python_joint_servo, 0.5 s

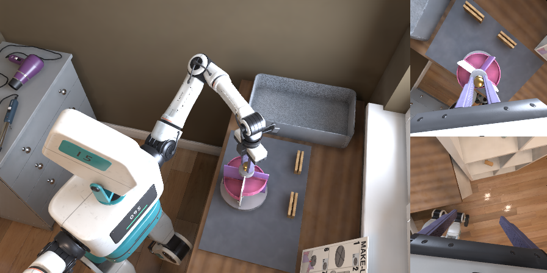R joints -24 131 36 99 -53 89 -151, 419 -336 238, 0 0 -100, 0 -100 0, 128. L joints 11 119 5 117 -57 91 92, 318 396 211, 0 0 -100, 91 -41 0, 27. Torso joints 278. Base. Camera 612 -233 1418, -34 44 -83, 81 58 -2
right.servo_j([-0.418, 2.278, 0.626, 1.723, -0.929, 1.557, -2.628])
right.gripper.move(0.128)
left.servo_j([0.191, 2.069, 0.086, 2.048, -1.003, 1.587, 1.603])
left.gripper.move(0.027)
torso.move(0.278)
base.move(0.000, 0.000, 0.000)

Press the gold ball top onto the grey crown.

right.servo_j([-0.419, 2.278, 0.626, 1.724, -0.929, 1.557, -2.627])
left.servo_j([0.192, 2.063, 0.076, 2.057, -1.013, 1.578, 1.607])
left.gripper.move(0.067)
